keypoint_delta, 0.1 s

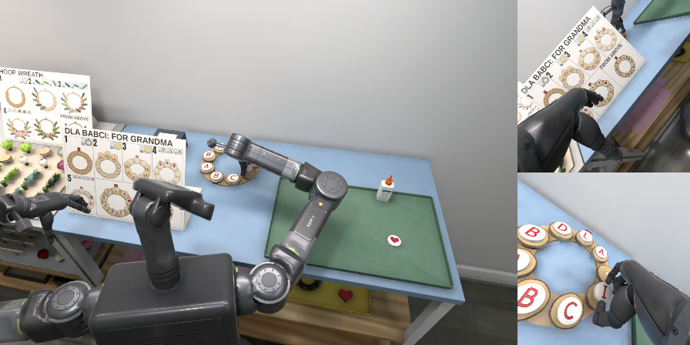R -48 842 857, 0 100 0, 34 0 94, 22, tips 16 22 106, 17 71 108, 6 45 63, -10 43 56, -22 42 51. L -538 735 531, 3 100 3, -52 4 -86, 96, tips 15 12 123, 21 -106 124, 4 -106 125, -13 -107 122, -28 -104 102. Base. Camera 880, -1 71 70, 100 1 0

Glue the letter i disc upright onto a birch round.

R501500499507500514496500486t500505499i501494498m500499500r500499500l500500500 L500500500
